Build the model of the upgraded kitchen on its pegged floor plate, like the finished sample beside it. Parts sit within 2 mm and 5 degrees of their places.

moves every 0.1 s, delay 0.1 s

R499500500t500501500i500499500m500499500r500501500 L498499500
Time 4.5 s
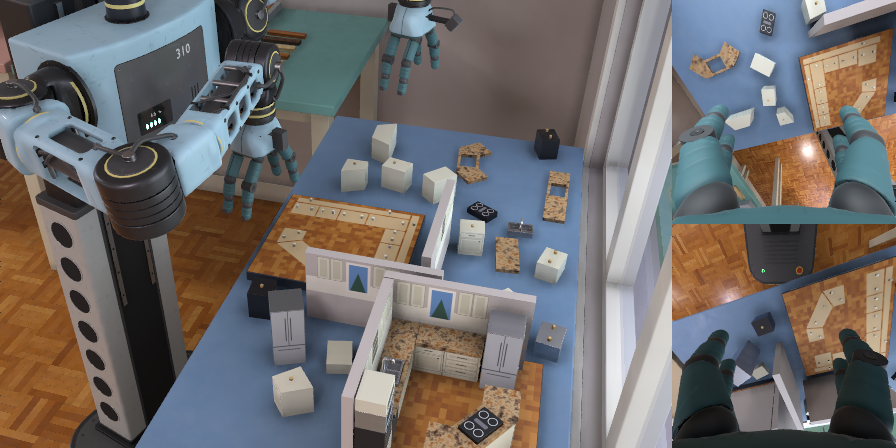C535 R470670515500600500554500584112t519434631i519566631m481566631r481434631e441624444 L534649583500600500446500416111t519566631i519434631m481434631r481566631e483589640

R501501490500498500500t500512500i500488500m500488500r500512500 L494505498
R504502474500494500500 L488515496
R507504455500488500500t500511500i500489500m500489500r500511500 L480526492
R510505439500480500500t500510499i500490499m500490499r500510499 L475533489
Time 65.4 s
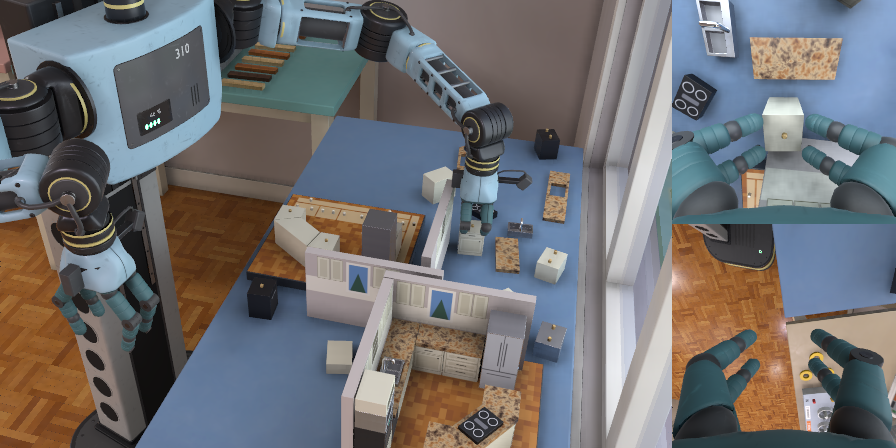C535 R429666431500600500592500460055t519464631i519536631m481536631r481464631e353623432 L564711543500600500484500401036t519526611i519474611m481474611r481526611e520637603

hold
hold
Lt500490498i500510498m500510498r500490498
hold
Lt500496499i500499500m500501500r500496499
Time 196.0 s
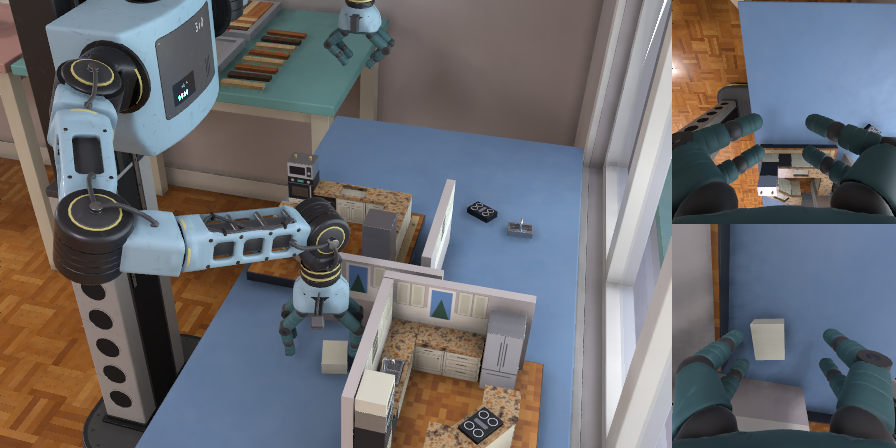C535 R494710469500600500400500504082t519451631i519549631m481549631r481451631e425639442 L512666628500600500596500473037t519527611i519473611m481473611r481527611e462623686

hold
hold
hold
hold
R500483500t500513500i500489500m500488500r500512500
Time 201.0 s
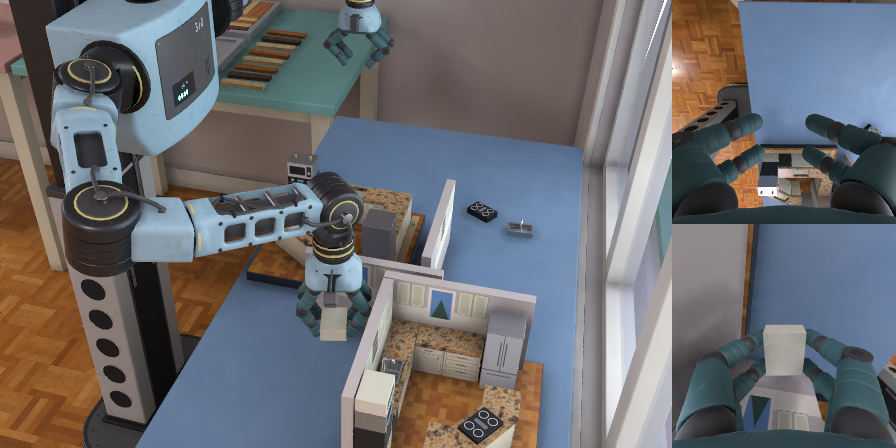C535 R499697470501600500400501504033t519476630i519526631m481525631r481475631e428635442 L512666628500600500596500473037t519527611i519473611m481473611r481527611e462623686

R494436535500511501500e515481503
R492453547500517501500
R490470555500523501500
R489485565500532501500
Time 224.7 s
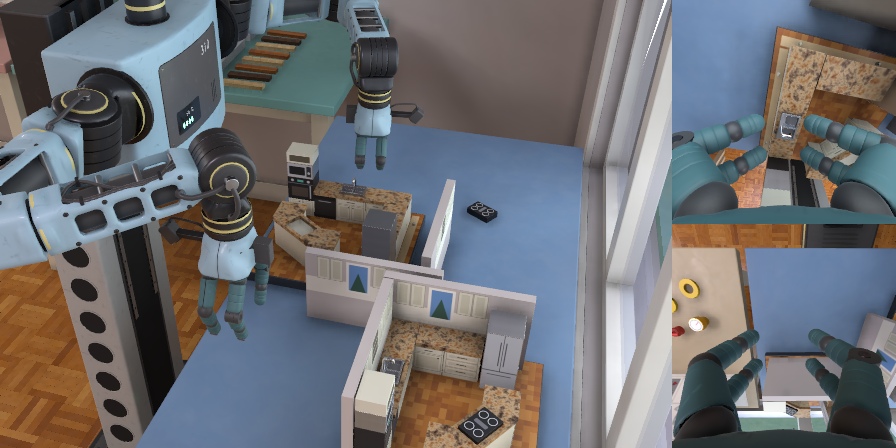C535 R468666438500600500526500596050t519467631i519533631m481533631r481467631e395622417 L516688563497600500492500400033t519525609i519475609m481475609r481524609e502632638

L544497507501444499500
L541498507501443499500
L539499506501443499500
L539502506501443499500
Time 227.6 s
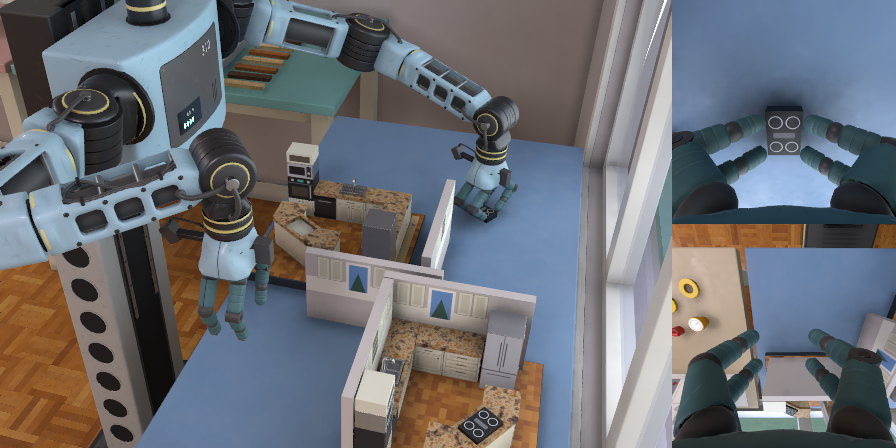C535 R468666438500600500526500596050t519467631i519533631m481533631r481467631e395622417 L574722571500600500574500567033t519525609i519475609m481475609r481524610e512646610

hold
Lt500488500i500512500m500512500r500489500
hold
Li500512500m500510500r500488500
Lt500501498i500501498m500501498r500499498
Lt500499496i500504495m500503495r500497495
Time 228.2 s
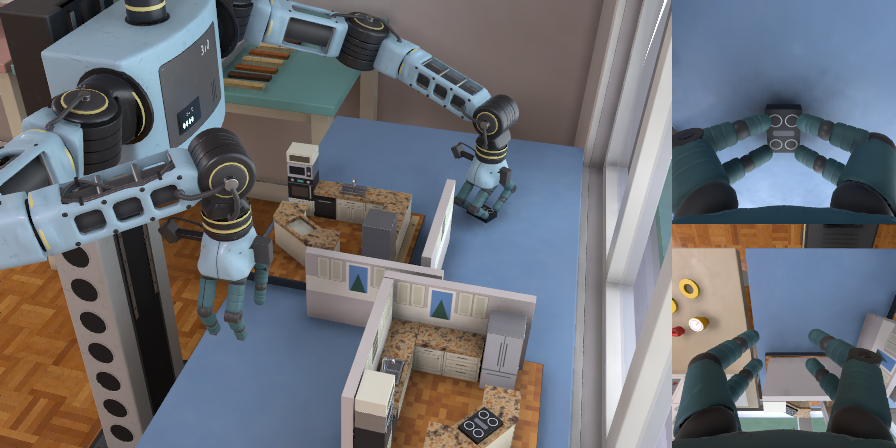C535 R468666438500600500526500596050t519467631i519533631m481533631r481467631e395622417 L574721571500600500574500567021t519518611i519481611m481481611r481519611e512645611

Lt500498495i500504494m500504494r500496494
hold
Li500505497m500505497r500495497
Li500506497r500494497
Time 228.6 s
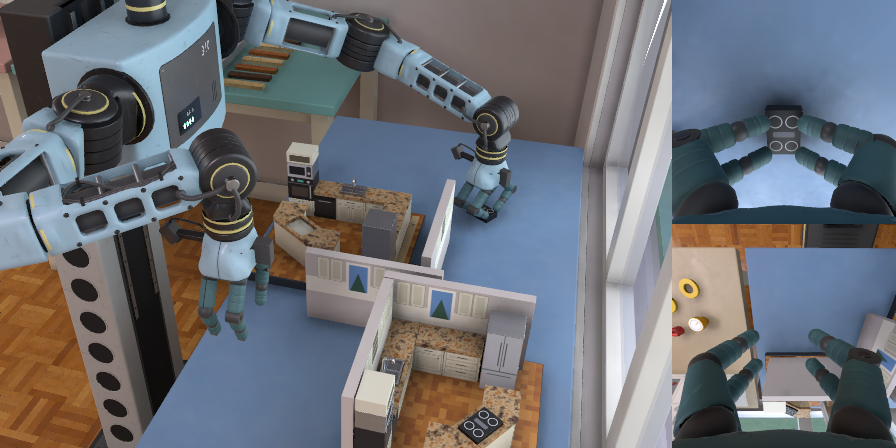C535 R468666438500600500526500596050t519467631i519533631m481533631r481467631e395622417 L574722571500600500574500567022t519519608i519481608m481481608r481519608e512646611

Lm500506497
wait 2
L499493501
L499487501
L500487501
hold
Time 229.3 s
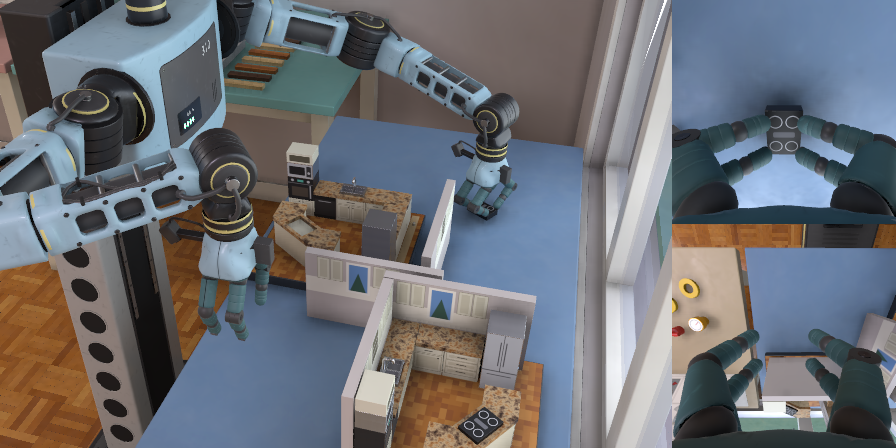C535 R468666438500600500526500596050t519467631i519533631m481533631r481467631e395622417 L574720571500600500575500567022t519519608i519481608m481481608r481519608e512645611

L499496501
hold
Lt500497498i500506496
hold
B496500500
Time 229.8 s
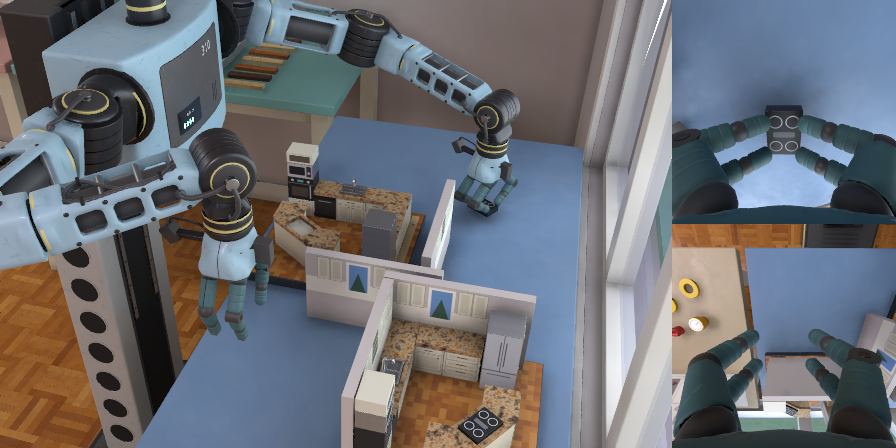C535 R468666438500600500527500596050t519467631i519533631m481533631r481467631e395622417 L574719571500600500575500567022t519519608i519481608m481481608r481519608e512644612

B484500500
B473499500
B470499500
B478499500
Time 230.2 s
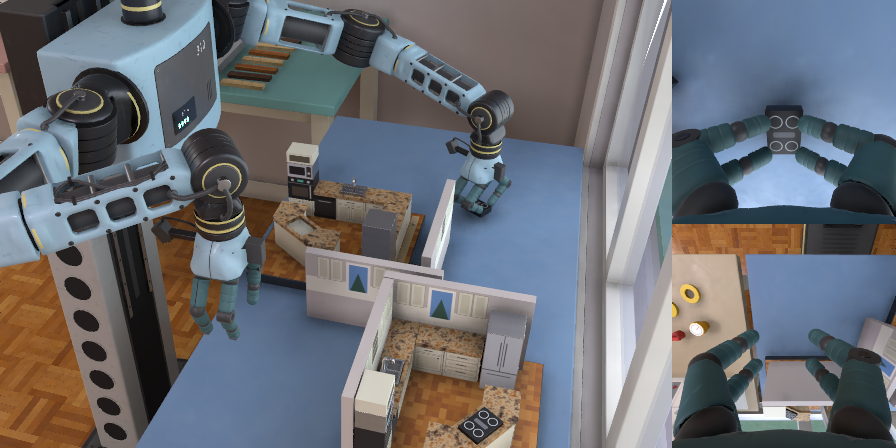C535 R465667439499600500526500596050t519467631i519533631m481533631r481467631e389622419 L571719572499600500574500567022t519519608i519481608m481481608r481519608e506644614

hold
L505505498
hold
hold
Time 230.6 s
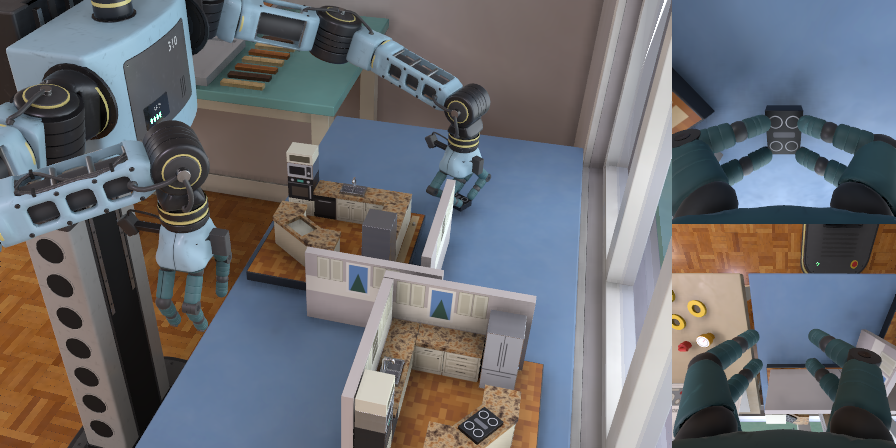C535 R455665441501600500527500596050t519467631i519533631m481533631r481467631e384622420 L561717575501600500574500567022t519519608i519481608m481481608r481519608e501644615

hold
hold
hold
hold
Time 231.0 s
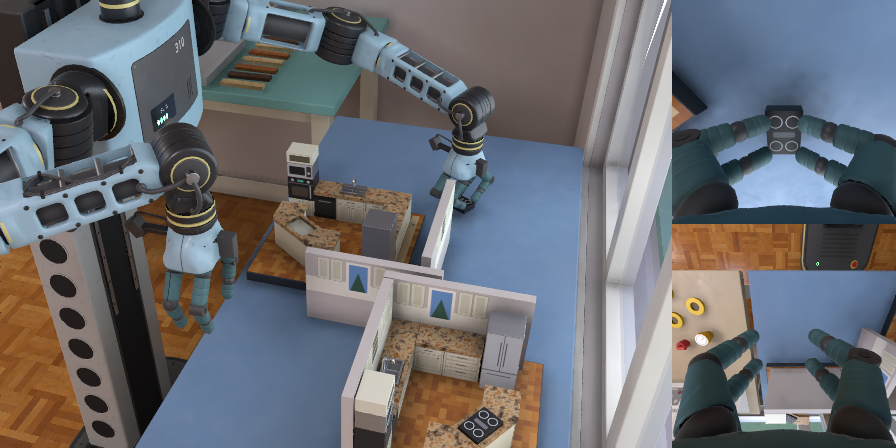C535 R457666441500600500526500596050t519467631i519533631m481533631r481467631e384622420 L563719574500600500575500567022t519519608i519481608m481481608r481519608e501644615

hold
hold
hold
L497488501
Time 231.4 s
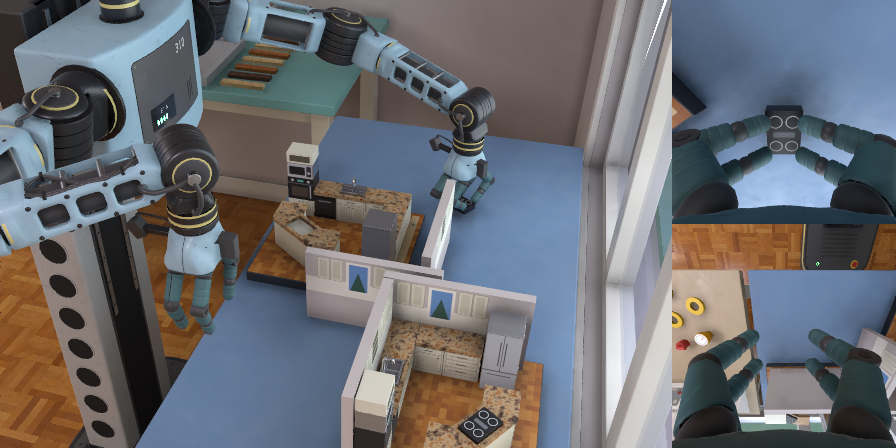C535 R457666441500600500526500596050t519467631i519533631m481533631r481467631e384622420 L563719574500600500574500567022t519519608i519481608m481481608r481519608e501644615

L496477499500502500500
L489461495500507500500
L479450489500513501500
L466443484500524502500
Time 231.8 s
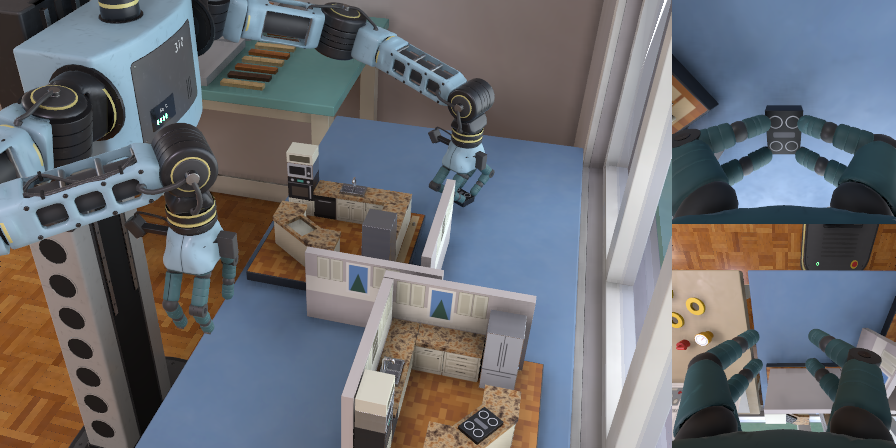C535 R457666441500600500526500596050t519467631i519533631m481533631r481467631e384622420 L562712573500600500576500565022t519519608i519481608m481481608r481519608e501642618

L457440480500535502500
L453443478500545503500
L453448477501550503500
L456462479502552504500
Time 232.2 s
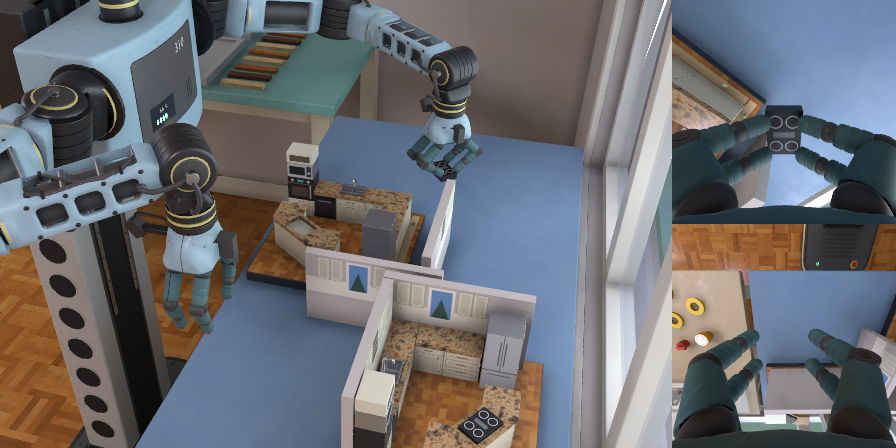C535 R457666441500600500526500596050t519467631i519533631m481533631r481467631e384622420 L550693567499600500594501535022t519519608i519481608m481481608r481519608e500635625

L458476479502553503500
L460489480502554503500
L460496480502556503500
L460499481503557503500
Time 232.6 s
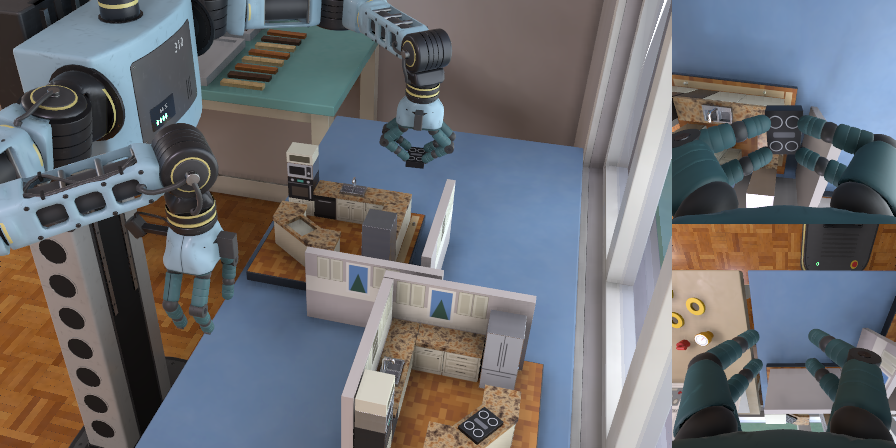C535 R457666441500600500526500596050t519467631i519533631m481533631r481467631e384622420 L535683560498600504597503475022t519519608i519481608m481481608r481519608e500631625

L460500481503557502500
L461500481503557501500
L461500481503557501500e504497490
L460500481502557500500e504496489
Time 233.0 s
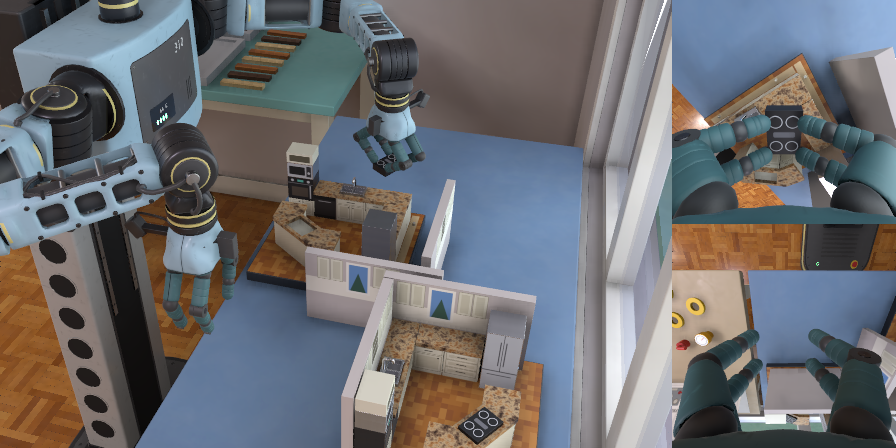C535 R457666441500600500526500596050t519467631i519533631m481533631r481467631e384622420 L524683554499600508566506425022t519519608i519481608m481481608r481519608e501631622

L459501481502557500500
L457503480502557499500
L456505479502556499500
L452508478502556499500
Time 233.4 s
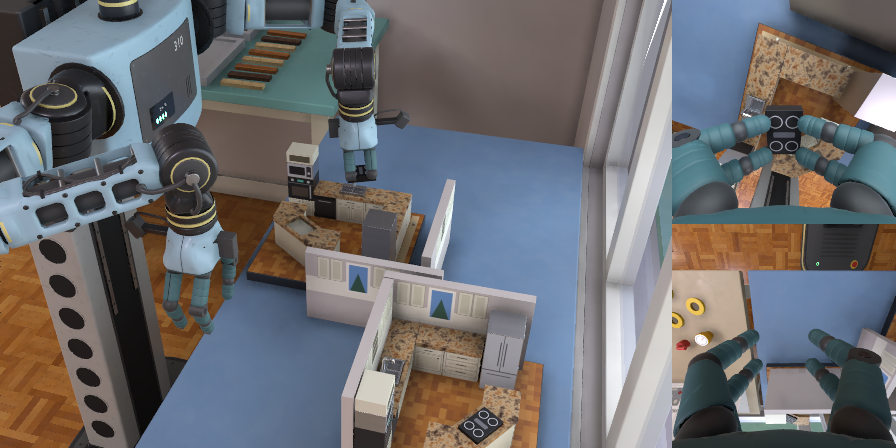C535 R457666441500600500526500596050t519467631i519533631m481533631r481467631e384621420 L509684546507599509497510401022t519519608i519481608m481481608r481519608e503630618

L449511476502555499500
L449519476501548499500
L453527478500538499500
L466532485500524499500
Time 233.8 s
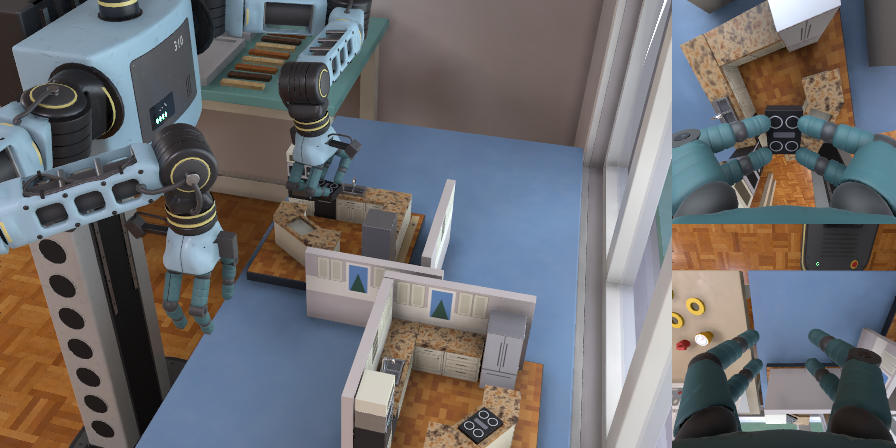C535 R457666441500600500526500596050t519467631i519533631m481533631r481467631e384621420 L493687538514599505439513422022t519519608i519481608m481481608r481519608e504632609

L480530493499513500500
L491521498
hold
hold
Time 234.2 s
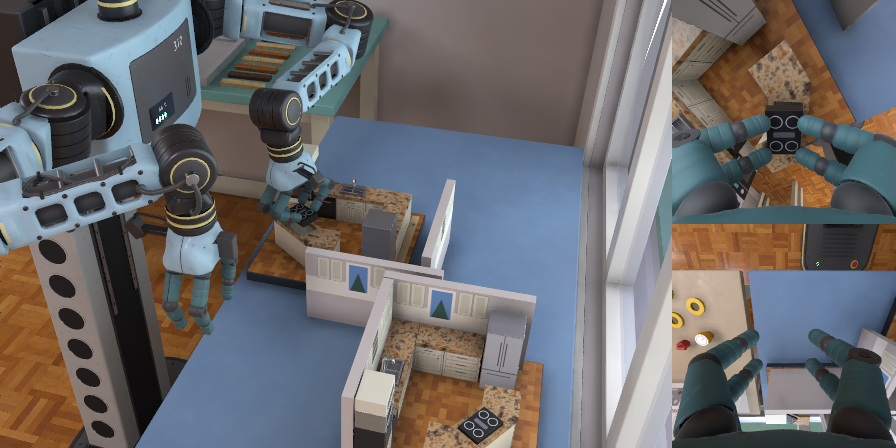C535 R457666441500600500526500596050t519467631i519533631m481533631r481467631e384621420 L484697534516599502423513437022t519519608i519481608m481481608r481519608e504637603

hold
hold
Lt500497499i500506497m500506496r500493496
hold
hold
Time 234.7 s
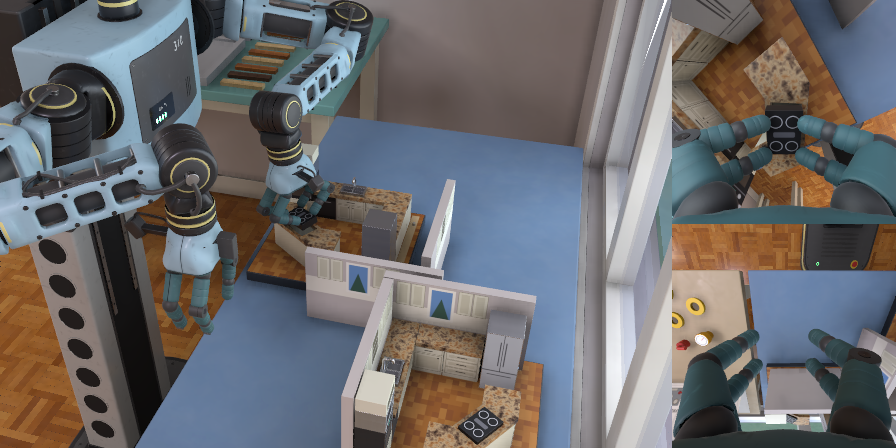C535 R457666441500600500527500596050t519467631i519533631m481533631r481467631e384621420 L484698534515599502423513437022t519519608i519481608m481481608r481519608e504637603

hold
L500502502501500500500
L500504502502500500500
L500506501
L500506501
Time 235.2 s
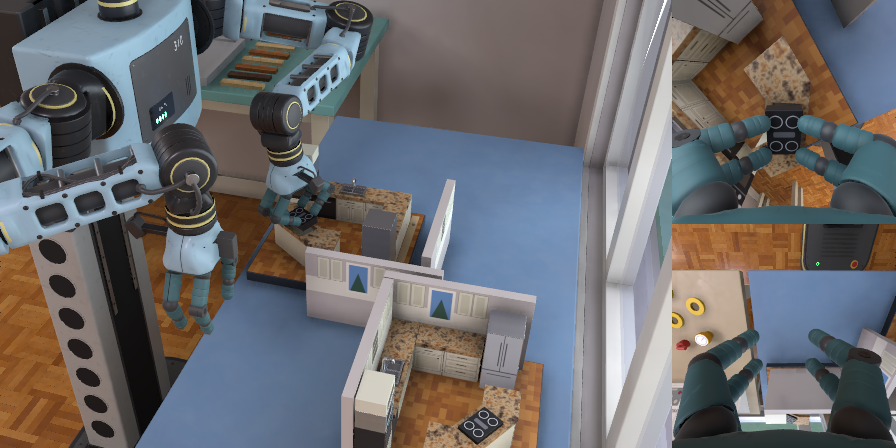C535 R457666441500600500526500596050t519467631i519533631m481533631r481467631e384621420 L484699534515599503423513438022t519519608i519481608m481481608r481519608e504637603

L497504501
L495502502500500501500
L494501502499500502500
L495501502499500505500
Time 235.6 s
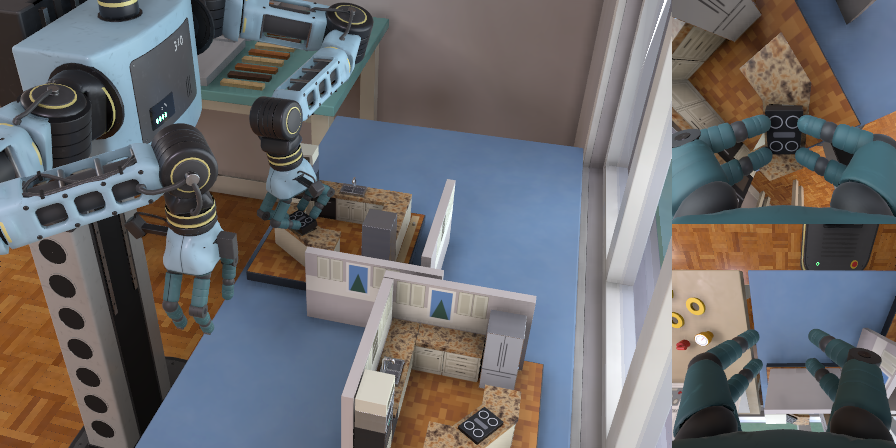C535 R457666441500600500526500596050t519467631i519533631m481533631r481467631e384621420 L484701534515599503423514438022t519519608i519481608m481481608r481519608e504638602

L497501501499500508500
L499502501499500510500
L501503501499500510500
L502503501499499509500
